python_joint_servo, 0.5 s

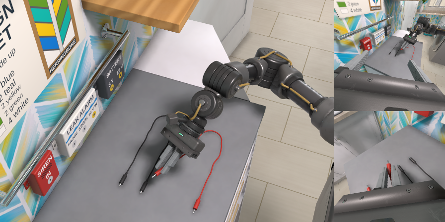R joints 77 42 -57 118 -64 -5 -83, 542 -97 965, 34 71 -61, 90 -43 0, 11. L joints 73 61 -26 115 -64 22 -97, 516 245 1155, 41 -86 -30, -91 -37 -20, 110. Torso joints 607. Camera 253 537 2020, 26 -60 -76, -93 -38 -2
right.servo_j([1.342, 0.736, -1.002, 2.061, -1.112, -0.083, -1.454])
right.gripper.move(0.011)
left.servo_j([1.268, 1.057, -0.446, 2.010, -1.110, 0.380, -1.698])
left.gripper.move(0.110)
torso.move(0.607)

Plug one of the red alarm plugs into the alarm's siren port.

right.servo_j([1.443, 0.662, -1.047, 2.052, -1.229, -0.380, -1.090])
right.gripper.move(0.000)
